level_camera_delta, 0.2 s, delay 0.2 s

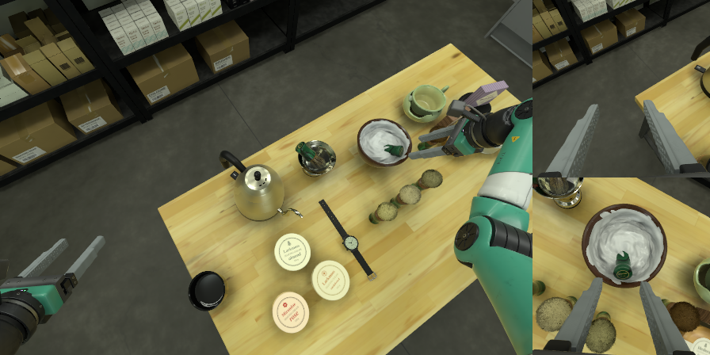R 395 600 318, -29 92 27, 58 -6 81, 49. L -348 501 60, -6 71 70, 100 0 8, 58. Base. Head -26 69. Camera 747, 0 93 36, 100 0 0

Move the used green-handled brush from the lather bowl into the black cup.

R500508500 L500507500 B500500500 E501500
